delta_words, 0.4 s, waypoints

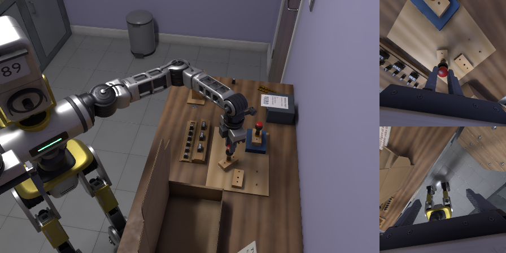R -364 608 348, 0 100 0, -75 0 -66, 110. L 145 940 781, 0 100 0, 35 0 -94, 23. Base. Camera 1057, 0 73 68, 100 0 0

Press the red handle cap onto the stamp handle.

L right 1 down 6 tipaway 0 close 23 B500500500
